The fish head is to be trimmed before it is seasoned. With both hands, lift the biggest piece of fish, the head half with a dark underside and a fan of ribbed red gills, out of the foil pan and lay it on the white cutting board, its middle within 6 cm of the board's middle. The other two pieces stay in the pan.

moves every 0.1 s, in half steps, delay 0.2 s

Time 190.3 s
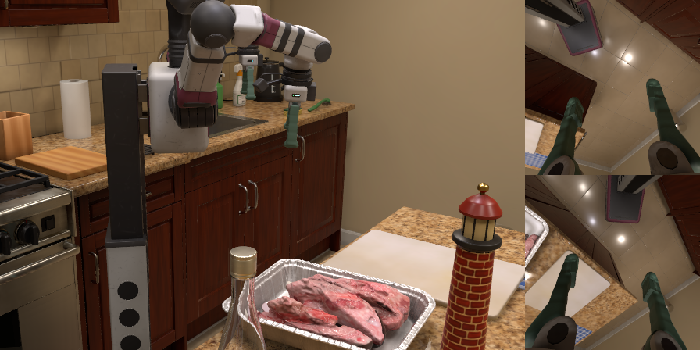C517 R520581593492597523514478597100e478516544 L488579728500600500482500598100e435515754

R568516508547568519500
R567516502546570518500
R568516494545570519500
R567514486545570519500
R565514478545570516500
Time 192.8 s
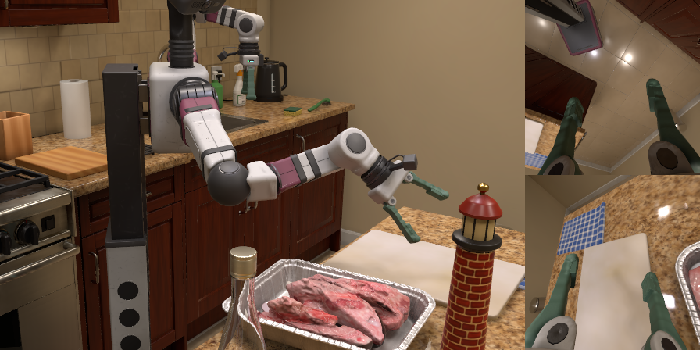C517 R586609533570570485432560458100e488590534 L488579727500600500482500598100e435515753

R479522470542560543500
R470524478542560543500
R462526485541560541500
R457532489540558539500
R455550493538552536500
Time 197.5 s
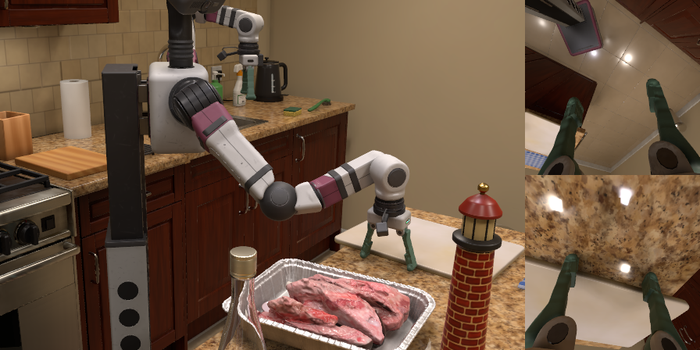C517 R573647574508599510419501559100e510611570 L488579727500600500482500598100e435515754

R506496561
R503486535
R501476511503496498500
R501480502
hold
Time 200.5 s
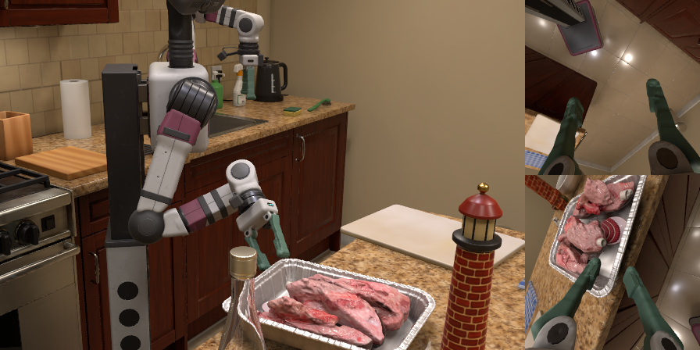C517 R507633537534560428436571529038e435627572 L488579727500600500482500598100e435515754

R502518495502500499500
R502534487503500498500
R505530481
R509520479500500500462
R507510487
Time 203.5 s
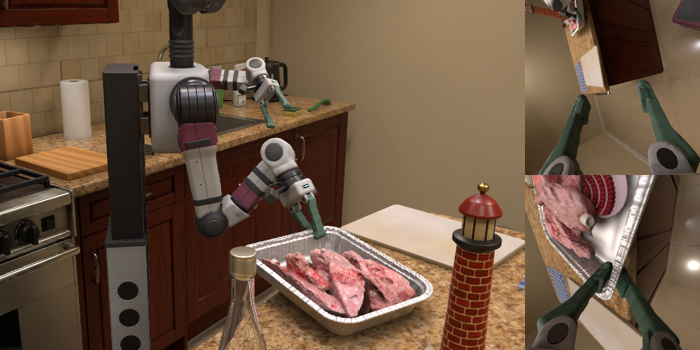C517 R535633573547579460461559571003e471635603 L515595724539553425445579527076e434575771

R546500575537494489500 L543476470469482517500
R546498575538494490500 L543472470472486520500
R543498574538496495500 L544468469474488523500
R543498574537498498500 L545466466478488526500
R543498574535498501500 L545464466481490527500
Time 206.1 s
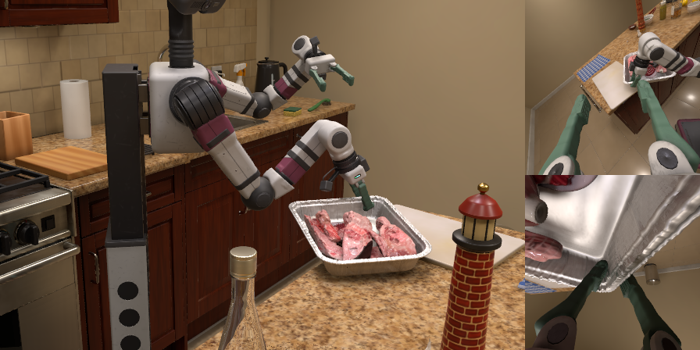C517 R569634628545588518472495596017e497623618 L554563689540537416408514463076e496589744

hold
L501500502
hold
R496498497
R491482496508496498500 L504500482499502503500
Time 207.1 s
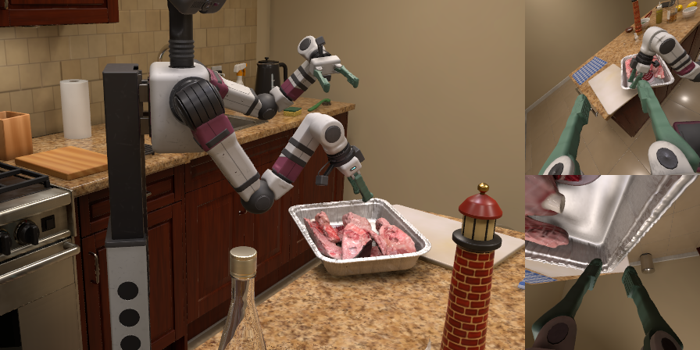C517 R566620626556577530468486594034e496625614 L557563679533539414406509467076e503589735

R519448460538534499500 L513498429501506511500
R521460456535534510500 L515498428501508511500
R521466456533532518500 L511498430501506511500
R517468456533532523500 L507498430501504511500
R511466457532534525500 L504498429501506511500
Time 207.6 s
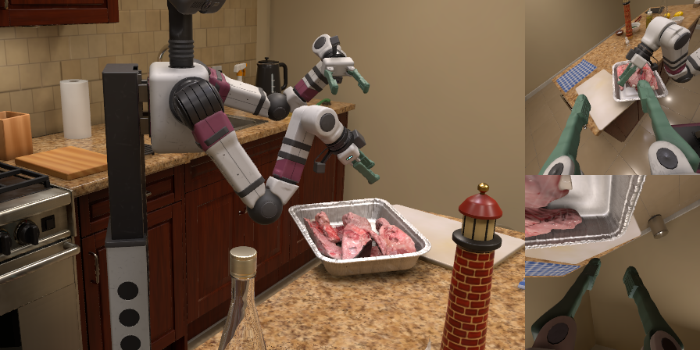C517 R571606614564568535501453588050e504622590 L561563658522543412403498474076e512585719

R509464458532534528500 L504498429503506510500
R506462458531536531500 L502500430504504511500
R504458457530538534500 L501500428504504511500
R496454456530538534500 L500500429503504510500
R491452459530538534500 L498500430503502510500
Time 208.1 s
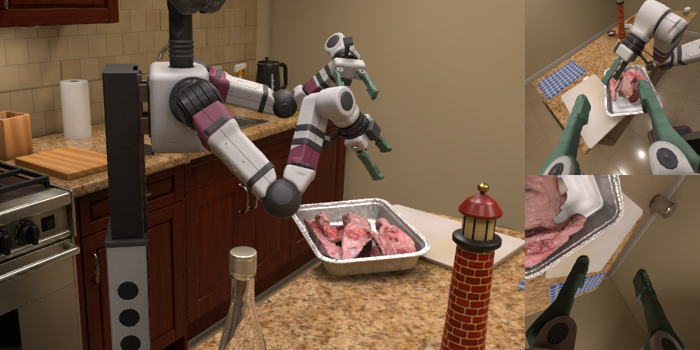C517 R573596604556575534541439568072e512604562 L562563640514547413403489479076e516579703

R483450461528538535500 L495500429503502510500
R479448462529538536500 L494500428503502510500
R475448463531540535500 L493502429505500509500
R472446465530540534500 L491502430505500509500
R465444467527538533500 L488502433505500509500
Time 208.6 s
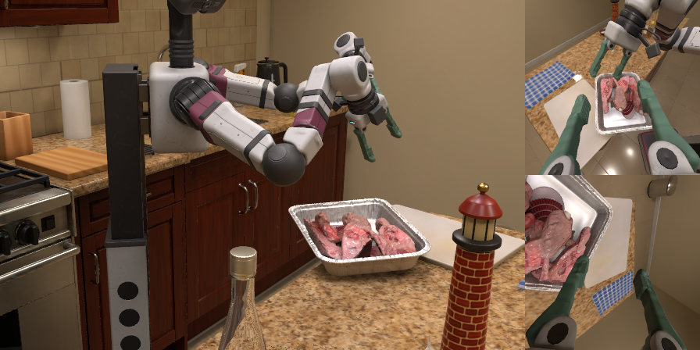C517 R569582593543582537579446528072e509578542 L562563620507551414404480480076e517572689

R465444469527540533500 L488504438505500509500
R464444472529540532500 L488504445504498507500
R463444475528540530500 L490504453502498503500
R475462484521526521500 L493502472501500502500
R491486496
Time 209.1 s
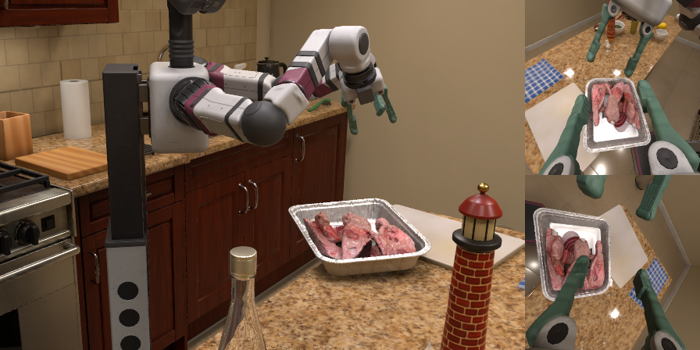C517 R560567584533583544594472483072e497556533 L559564603503555417406474479076e516565678

R499500503501500502500
hold
L501500502
hold
hold
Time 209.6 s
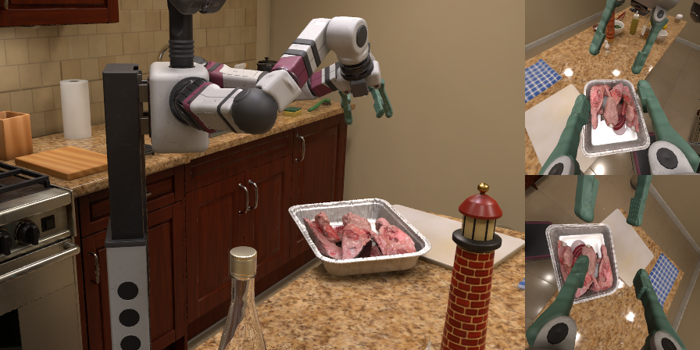C517 R559565583532583546595476478072e496554532 L559565602503555417406474479076e516564678

R496500497 L496498497
R499500498 L497498499
hold
hold
hold
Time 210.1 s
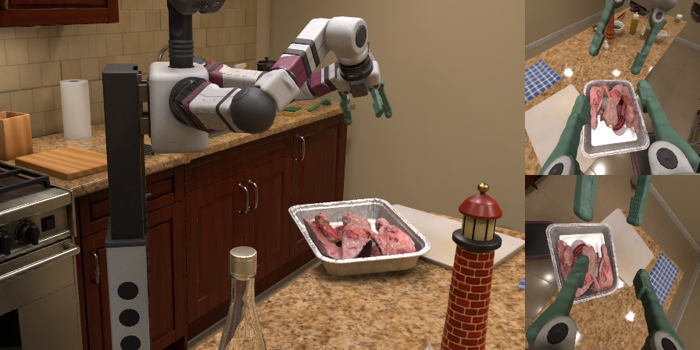C517 R559565583532583546595476478072e495553532 L558564602503555417406474479076e515565677

R498502501
R498508501e500508500 L500506500e500508500
R500516500e503520501 L500518500e500518500
R500526500e503530501 L500528500e500528500
R501536502e500538500 L501536502e500538500
R500546500e497542499 L500546500e500546500
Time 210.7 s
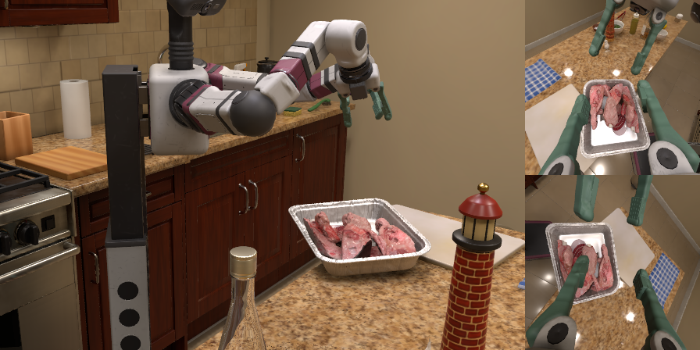C517 R559568583532583546595476478072e495557532 L558567602503555417406474479076e515568677

R500554500e494542497 L500552500e500552500
R500550500e495542498 L498550501e500550500
R498542501e497540499 L498542501e500544500
R498540501e500540500 L500540500e500540500
R500540500e500542500 L500540500e500540500
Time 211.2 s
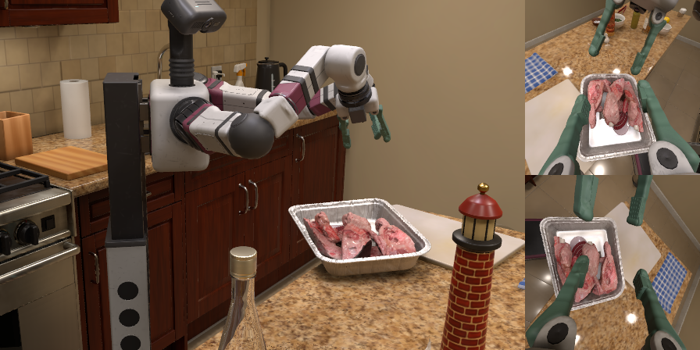C517 R559581583532583546595476478072e494569532 L558580602503555417406474479076e515581677

R500540500e500540500 L500542500e500542500
R500538500e500540500 L500540500e500540500
R498540501e500540500 L498540501e500540500
R498538501e501542502 L499536503e500538500
R500542500e500542500 L501542502e500542500
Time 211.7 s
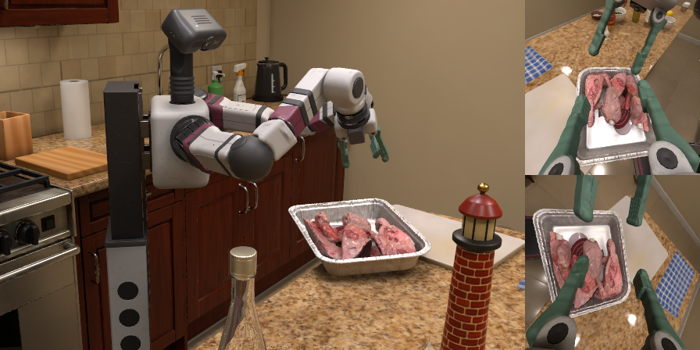C517 R559594583532583546595476478072e494580532 L558593601503555417406474479076e515593677

R500540500e500540500 L500540500e500540500
R500538500e500540500 L500538500e500540500
R500538500e501540502 L498538501e500538500
R498538501e500540500 L498538501e500538500
R498540501e500542500 L500540500e500540500
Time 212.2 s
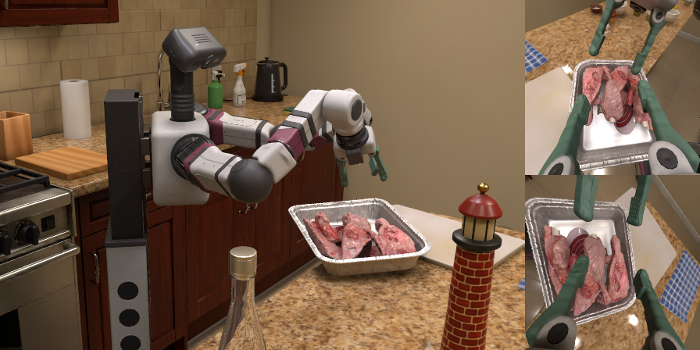C517 R559604583532583546595476478072e494591532 L558603602503555417406474479076e515604677

R500544500e500544500 L500544500e500544500
R500542500e500542500 L500542500e500542500
R500538500e503542501 L500538500e500538500
R500530500e506542503 L498530501e500532500
R498522501e506532503 L498520501e500522500
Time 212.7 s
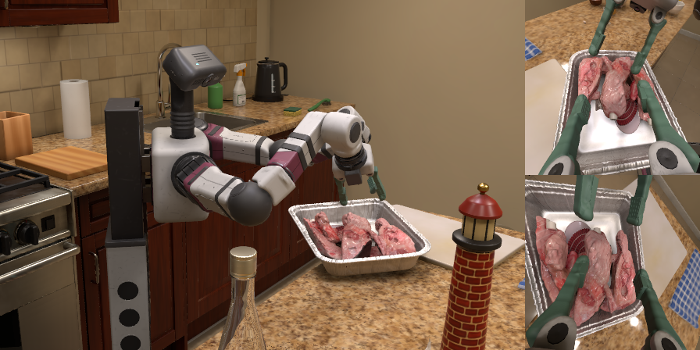C517 R559616583532583546595476478072e494603532 L558615602503555417406474479076e515615677

R499512503 L500510500
hold
hold
L498502501
R500500500
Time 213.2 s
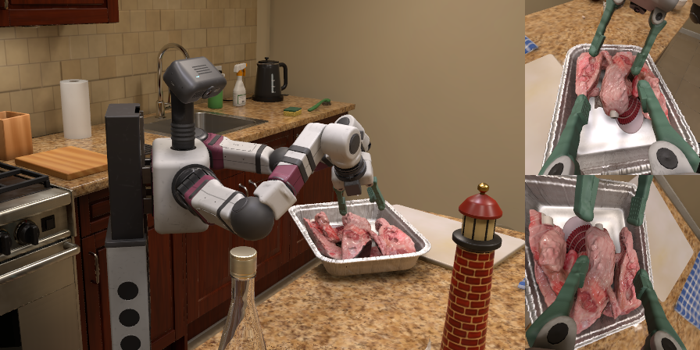C517 R559619583532583546595476478072e495607532 L558618602503555417406474479076e515618677

hold
R500506500e500506500 L500506500e500506500
R500520500e500520500 L500520500e500518500
R500532500e500532500 L500532500e500532500
R500534500e500534500 L500534500e500534500
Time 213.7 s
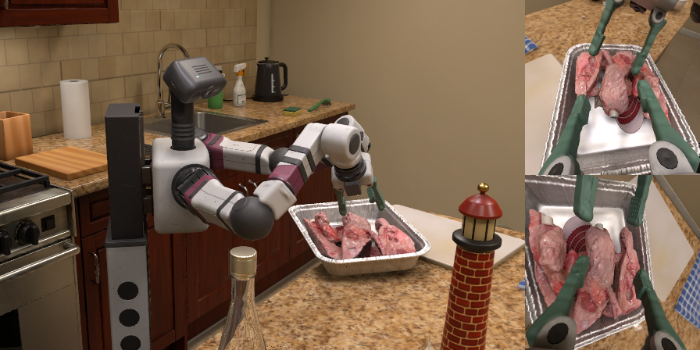C517 R559620583532583546595476478072e495609532 L558619602503555417406474479076e515620677

R500524500e500526500 L500524500e500524500
hold
hold
hold
hold
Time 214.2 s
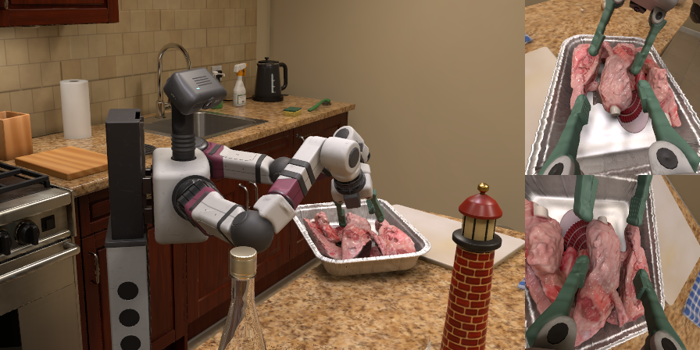C517 R559626583532583546595476478072e495614532 L558625601503555417406474479076e515625677

hold
R495502491502498499500 L496510493
R490502483503498498500 L491520487498502501500
R488504475506498499500 L489528483
R488506475506496499500 L491534484497502499500
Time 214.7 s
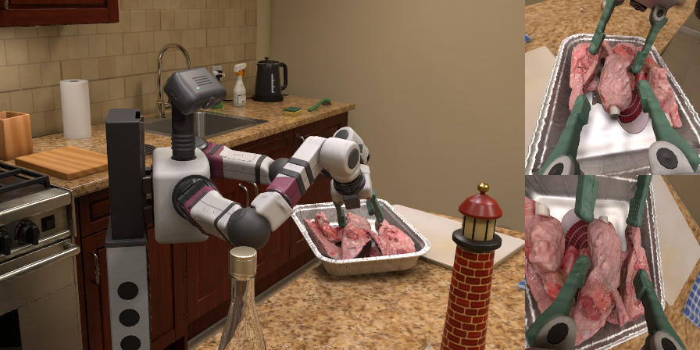C517 R558627581532582547595476479072e491611531 L558627600502555416406473480076e515627677

R490508478 L497534490
R494508485 L500530496
R496504493
L500504500
hold
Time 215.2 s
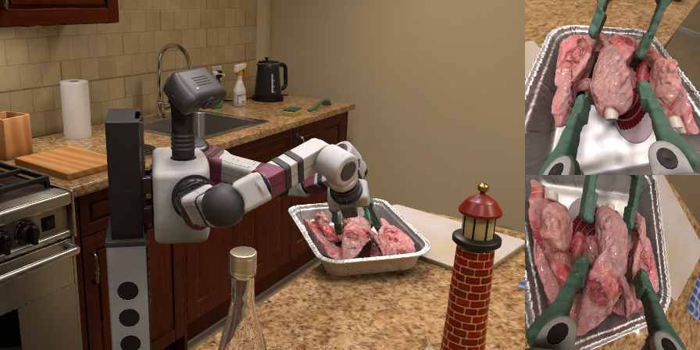C517 R556628576531580550595476480072e481599531 L556634598501554416405473481076e514633675

R500502500 L500504500498500501470
hold
hold
L503502501
hold
hold
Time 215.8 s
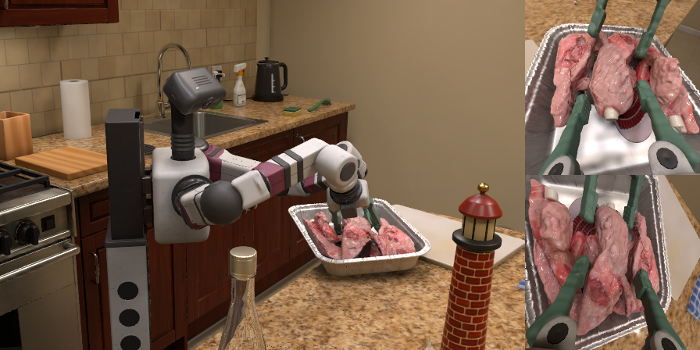C517 R556628576531581550595476480072e481599531 L556635598501555416405473481068e514633675

hold
hold
L501500502
L501494502
L501484502
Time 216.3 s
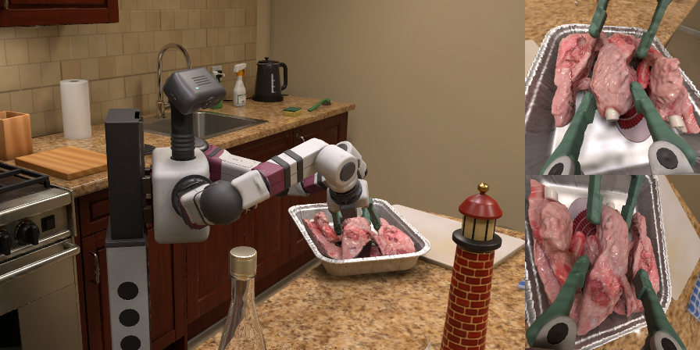C517 R556628576531581550595476480072e481599531 L556635598501554416405473481054e514633675

R502502503 L500472500
R501506506 L499464498
R503510510 L497464499
R502512512 L497466502
R503514514499500498500 L496474505
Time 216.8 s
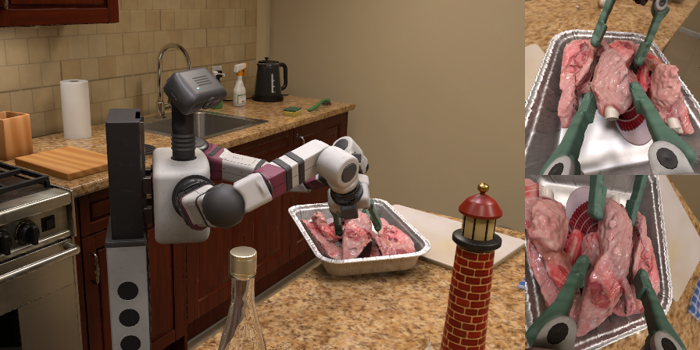C517 R556630577531581550595476480072e482602530 L557629597502554416406473481053e514628675

R503514514 L496482505
R502510512 L497488502498500501500
hold
R502504503500500500475
hold
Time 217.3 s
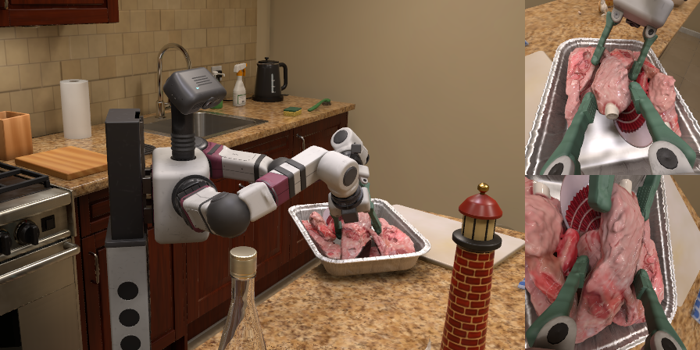C517 R557632579531581550595476480072e484605530 L557625598503555416406474480052e515625675

hold
hold
hold
hold
hold
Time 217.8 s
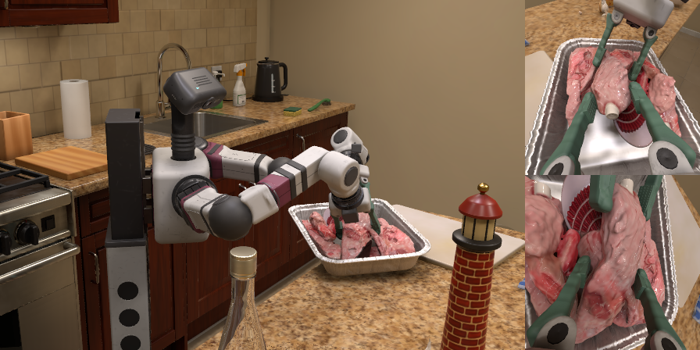C517 R557632579530581550595477480063e485606530 L557625598503555416406474480052e515625675

hold
hold
hold
hold
R504494503e497488499 L495488498e500490500
R504478503e497474499 L495472498e500474500
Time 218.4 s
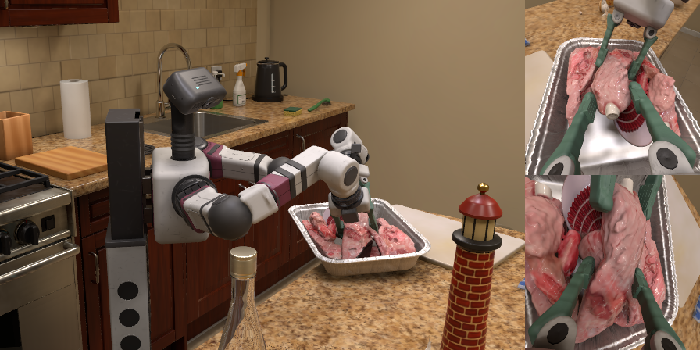C517 R557632579530581550595477480056e485606530 L557625598503555416406474480052e515625675

R502462503e500462500 L495456498e500460500
R502450503e503460501 L496446500e500450500
R502444503e503458501 L496444500e500446500
R502444503e501456502 L497448502e500450500
R499450503e498454501 L497452502e500454500
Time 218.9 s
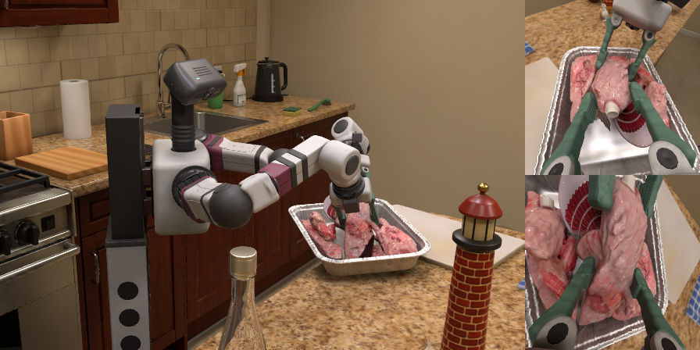C517 R557624579531581550595477479054e485597530 L557615598503555416406474480052e515614675

R499454503e497454499 L496456500e500458500
R499460503e496452500 L496460500e500462500
R499472503e493456499 L496472500e500474500
R499486503e494478501
hold
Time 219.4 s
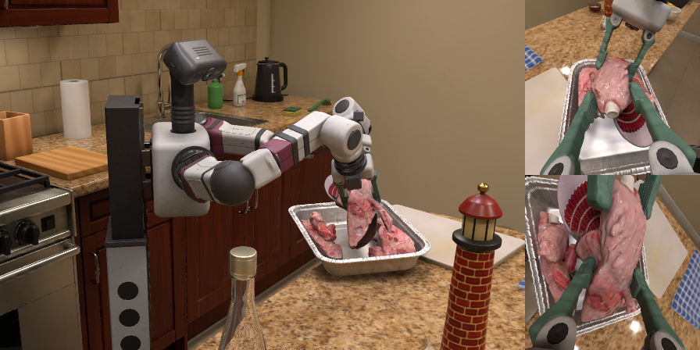C517 R557612579531581550595477479053e485585530 L557603598503555416406474480052e515603675

hold
hold
hold
R497494504499500498490 L495494503498502501490
hold
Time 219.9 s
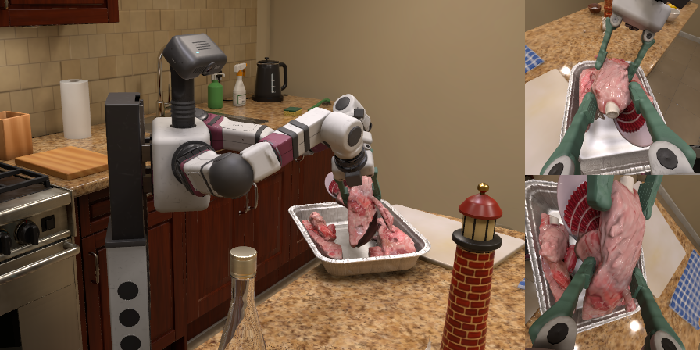C517 R558612579531581550595477479053e485584530 L557603597503555416406474480052e515603675

hold
hold
R501494506501498497500 L497500504497500502500
R513488520504496495500 L508508518488498500500
R527484536509494495500 L523520533481494499500
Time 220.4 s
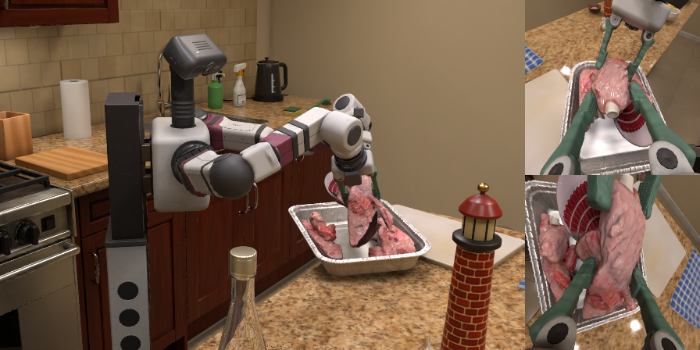C517 R558611579531581550595477479051e486585530 L557603598503555416405474480050e515603675

R542488547509490495500 L537530541484490500500
R553492555509488495504 L547532547488490500504
R562494562507486496500 L554524552491488500500
R567494568505486497500 L559514557493484499500
R569492571503486498500 L560504563495484498500
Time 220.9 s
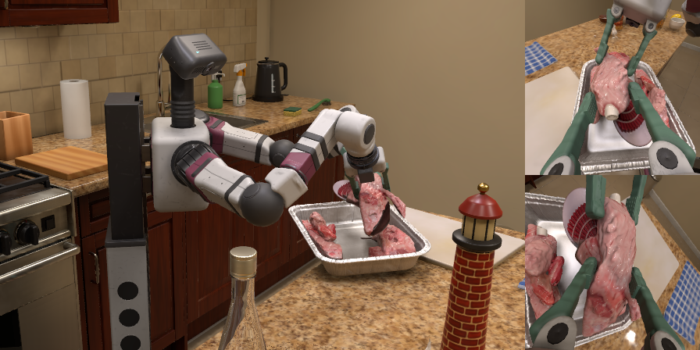C517 R568610589528577557596476485050e509606540 L566609608510544411406474476050e515614684

R567492572501486497500 L560500563493484499500
R566492573500486496500 L560500563493484499500
R565492572498486497500 L559500561494484497500
R563498568494488497500 L555502559492484498500
R559506566487490498500 L553508555491484496500
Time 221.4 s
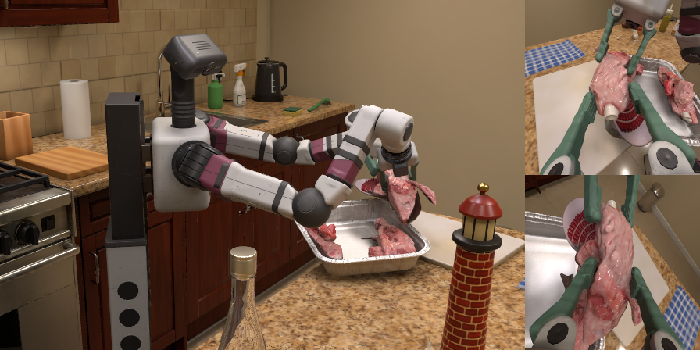C517 R587610607520576561597476497050e531610570 L583610626524538411411473464050e518612693

R553520558480492497500 L548524549491484496500
R546538546472494495500 L540540539491484496500
R538560532468494495500 L534560525491484496500
R531570515468494495500 L528572510491486496500
R523562492471496493500 L519564489493488495500
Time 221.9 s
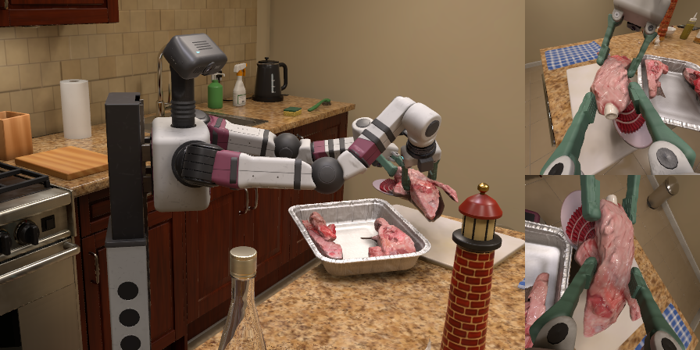C517 R603620622517587546597477509050e538599597 L597619640540530413416473453050e517615698

R516548475474496494500 L512548473493488495500
R508532468480496497500 L505532468495490496500
R502522474486498499500 L502518474496494497500
R501514486 L501506486
hold
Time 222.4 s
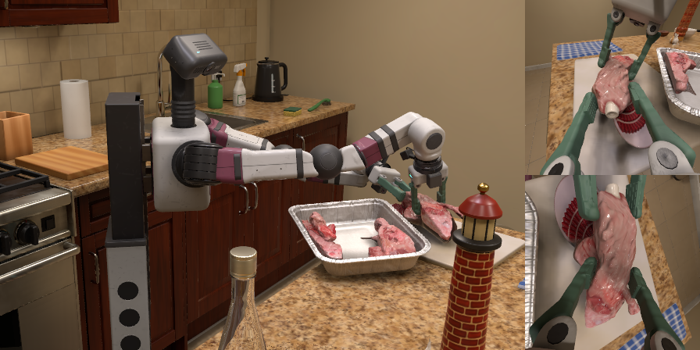C517 R608632617519594530596476516050e537596604 L600632635548524416420473447050e515621692

R499508498
hold
R499500498500500500500
hold
R500502500
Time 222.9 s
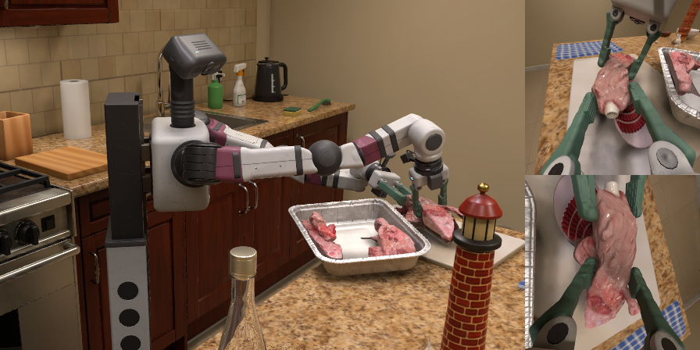C517 R608632616519594528596475517050e537595604 L600633634548524416420473446050e515620692

hold
hold
R498498501500500500500
hold
hold
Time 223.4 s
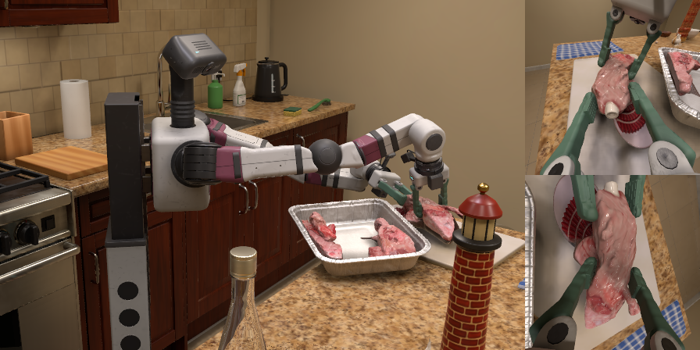C517 R608632616519594528596476516050e537594605 L600633634548524416420473446050e515620692

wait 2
R497502499499498498527 L499498498499500498527
R497506499497498499500
R496506497
R496506497
R499504498
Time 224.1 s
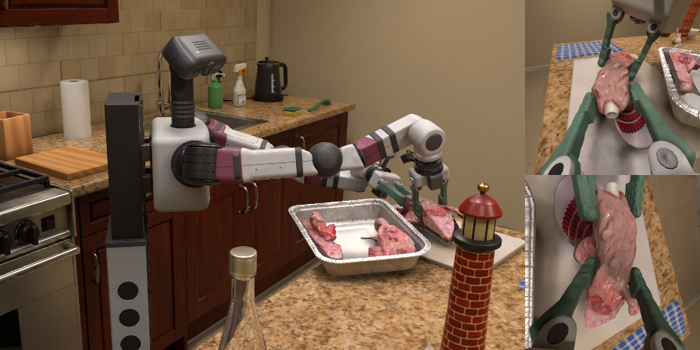C517 R608632616519594528596475517053e537596604 L600632634549523416420474446058e515620692

hold
hold
hold
hold
R500498500
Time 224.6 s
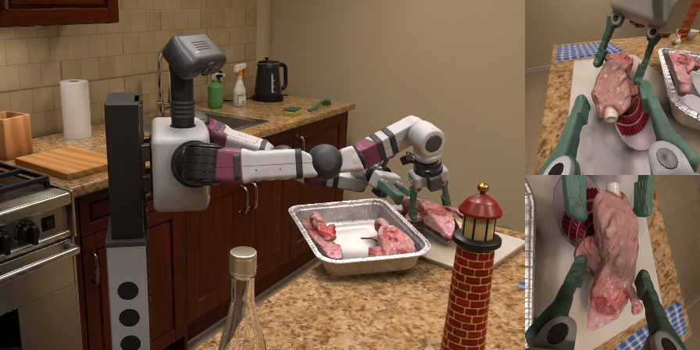C517 R608633616519594527595476517077e537597604 L600632634549523416420474447077e515620692

L500498500
R500498500
R500496500
L498498501
hold
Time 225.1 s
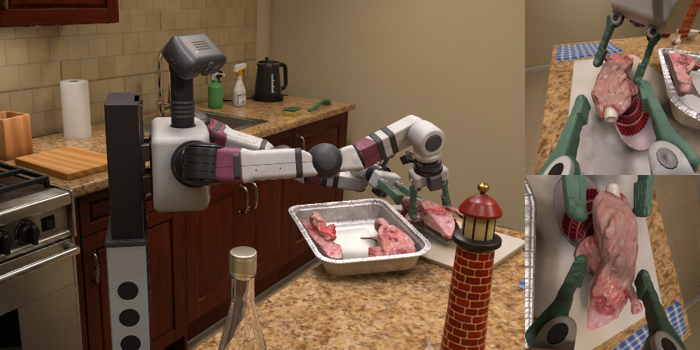C517 R608633616519594527595475517077e537596604 L600632634549523416420474447077e515620692

L500498500
hold
hold
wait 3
L501502502
hold
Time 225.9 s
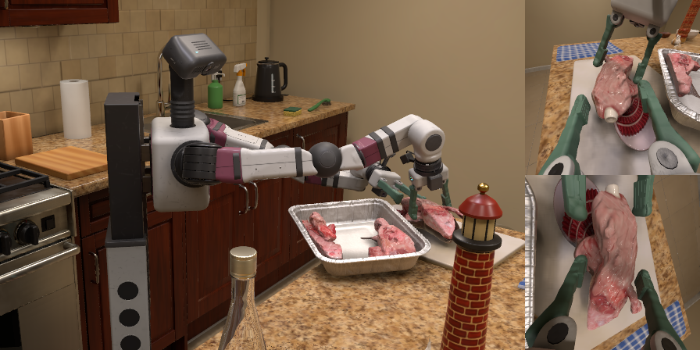C517 R608633616519594527595476517077e537596604 L600632634549523416420474447077e515620692

hold
hold
R500496500 L500496500
R500488500e500490500 L500488500e500488500
R498474501e501480497 L500474500e500474500
R497462499e500466500 L498462501e500466500
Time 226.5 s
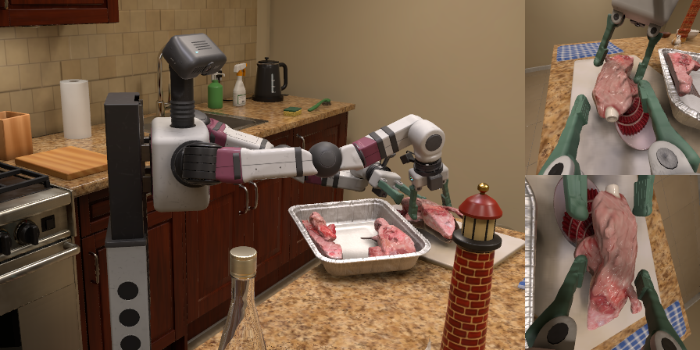C517 R608632616519594527595476517077e537595604 L601631634549523416420473447077e516619692

R497454499e499450503 L497454499e499462503
R500450500e499446503 L497452499e501460502
R500452500e500450500 L498452501e500458500
R500458500e500458500 L501458502e500456500
R500460500e500460500 L500460500e500458500
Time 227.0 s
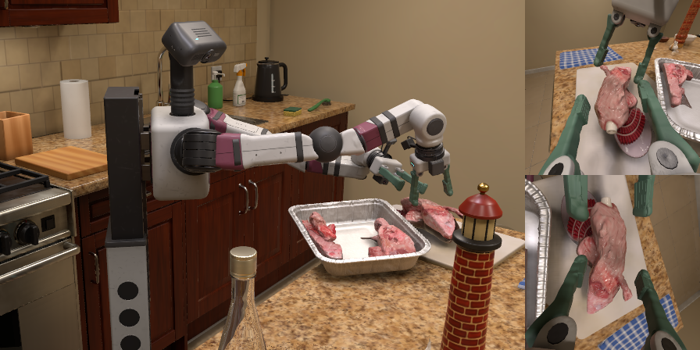C517 R608620616519594527595475517077e537583604 L600620634549523416420474447077e515608692

R500458500e500456500 L500456500e500458500
R500456500e500456500 L499456498e500458500
R498458501e500460500 L498460501e500460500
R498460501e500462500 L498462501e500460500
R500462500e500462500 L500460500e500458500
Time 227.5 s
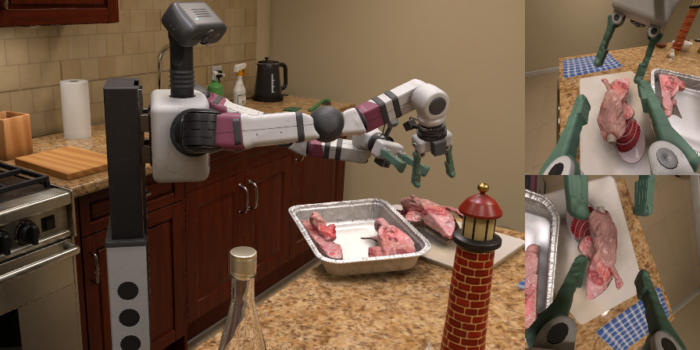C517 R608609616519594527595476517077e537571604 L601608634549523416420474447077e516596692

R500460500e500458500 L500458500e500458500
R500458500e500458500 L500458500e500458500
R500460500e500462500 L500462500e500460500
R498468501e501472497 L500468500e499464498
R500480500e501484497 L499480498e499470498
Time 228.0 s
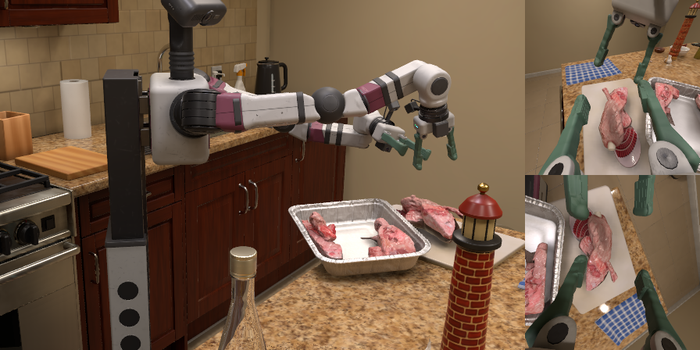C517 R608597616519594527595476517077e537560604 L601597634549523416420474447077e516585692

hold
L500500500
hold
hold
R498498501
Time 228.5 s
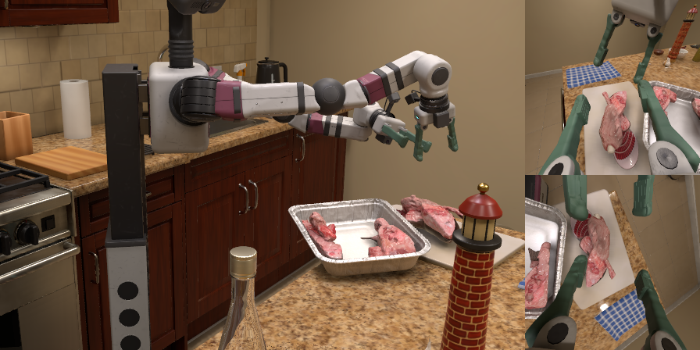C517 R608594616519594527595476517077e537558604 L601594634549523416420473447077e515581692

R497502506495494496465 L495492512499502498500
R496512521482474487500 L481474545501510493500
R492520534471458480500 L466458578504516486500
R484522545468452475500 L451452602507516484500
R473522547467452470500 L438448607509516483500
